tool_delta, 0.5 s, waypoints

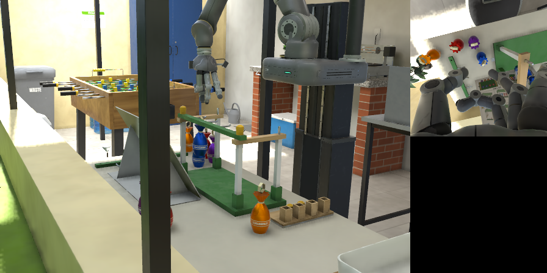R 2 269 1825, 2 100 -9, 23 -9 -97, 44, tips 0 -35 176, 30 126 156, 0 32 179, -30 -25 119. Base. Camera 551, 0 23 97, 100 -1 0

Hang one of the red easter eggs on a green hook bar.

R525410601501499512499t500500500i500502498m500501500r500500500 B500500500
